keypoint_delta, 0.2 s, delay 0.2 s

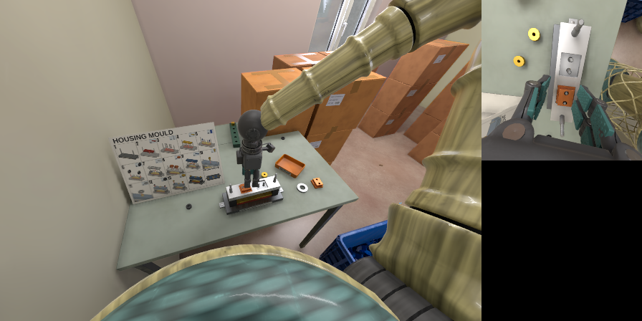R 35 486 380, 0 100 0, 11 0 -99, 51. Base. Head -13 46. Camera 624, 0 72 69, 100 0 0

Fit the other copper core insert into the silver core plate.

R529481534523499499481499500 B500500500
